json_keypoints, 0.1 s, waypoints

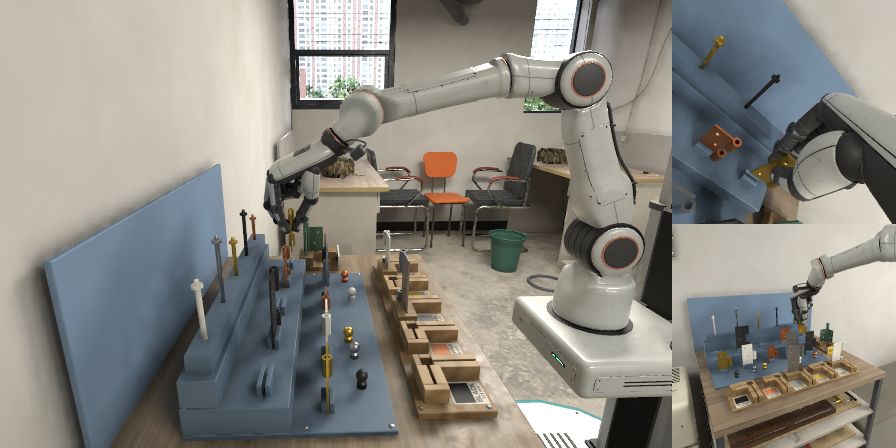R 745 -51 105, 10 -18 -98, 100 1 10, 0, tips 21 57 176, 34 74 178, 9 76 177, -14 58 84, -30 58 76. Base. Camera 675 801 359, -3 -96 -29, -100 4 0
{"arm": {"points": [733.8, -29.8, 222.9, 735.5, -51.1, 104.4, 755.4, -50.9, 106.3], "thumb": [21.2, 56.7, 176.1], "index": [33.9, 74.4, 177.9], "middle": [8.8, 76.2, 177.4], "ring": [-13.7, 57.9, 84.3], "little": [-30.3, 57.7, 76.0]}, "base": [0.0, 0.0, 0.000]}

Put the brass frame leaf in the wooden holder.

{"arm": {"points": [685.9, -14.6, 267.1, 687.2, -36.6, 148.7, 707.1, -36.4, 150.6], "thumb": [24.2, 77.8, 168.4], "index": [30.5, 63.8, 174.0], "middle": [8.0, 66.5, 172.7], "ring": [-14.7, 58.8, 81.3], "little": [-30.4, 58.9, 72.4]}, "base": [-0.1, 0.1, 0.000]}
